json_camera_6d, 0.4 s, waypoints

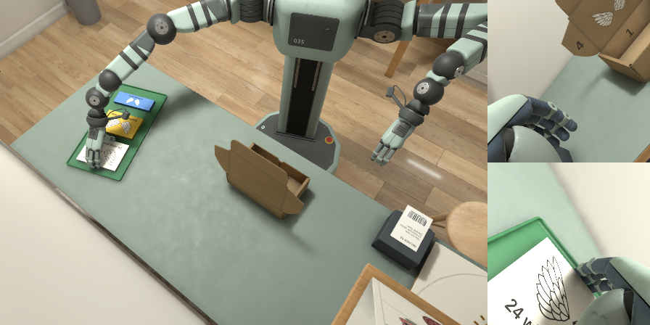R -473 -29 1193, 2 52 86, -30 82 -49, 81, tips 13 -18 99, 18 96 100, 3 95 102, -11 95 99. L 387 -28 987, -8 57 81, 63 -60 49, 44, tips 13 -11 105, 18 -68 105, 3 -68 105, -10 -68 102. Base. Camera 1878, -3 -48 -88
{"right": {"position": [-0.473, -0.029, 1.193], "rotation": [0.953, 0.249, -0.172, -0.302, 0.820, -0.486], "gripper": 0.081, "thumb": [0.013, -0.018, 0.099], "index": [0.018, 0.096, 0.100], "middle": [0.003, 0.095, 0.102], "ring": [-0.011, 0.095, 0.099]}, "left": {"position": [0.387, -0.028, 0.987], "rotation": [-0.774, -0.552, 0.312, 0.628, -0.604, 0.490], "gripper": 0.044, "thumb": [0.013, -0.011, 0.105], "index": [0.018, -0.068, 0.105], "middle": [0.003, -0.068, 0.105], "ring": [-0.010, -0.068, 0.102]}, "base": [0.000, 0.000, 0.000]}

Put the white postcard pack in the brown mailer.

{"right": {"position": [-0.473, -0.037, 1.181], "rotation": [0.953, 0.248, -0.173, -0.302, 0.818, -0.489], "gripper": 0.081, "thumb": [0.013, -0.011, 0.102], "index": [0.018, 0.089, 0.103], "middle": [0.003, 0.092, 0.103], "ring": [-0.011, 0.094, 0.100]}, "left": {"position": [0.386, -0.027, 0.987], "rotation": [-0.774, -0.552, 0.311, 0.628, -0.604, 0.490], "gripper": 0.044, "thumb": [0.013, -0.011, 0.104], "index": [0.017, -0.068, 0.105], "middle": [0.003, -0.068, 0.105], "ring": [-0.010, -0.068, 0.102]}, "base": [0.000, 0.000, 0.000]}
